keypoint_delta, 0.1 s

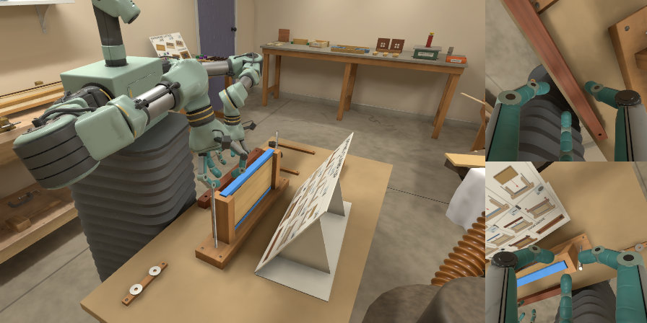R -44 396 597, 29 95 -11, -96 28 -5, 40, tips 0 -28 133, 24 14 132, -24 14 133. L -37 566 1002, 0 100 0, 87 0 -49, 61, tips 0 41 147, 33 -19 146, -32 -18 146. Base. Camera 651, 0 50 87, 100 0 0

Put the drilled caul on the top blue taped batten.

R479495440498504503491498476t500500500i500500500m500500500 L500504500504501497496501501t500497500i501499500m498499500 B500500500
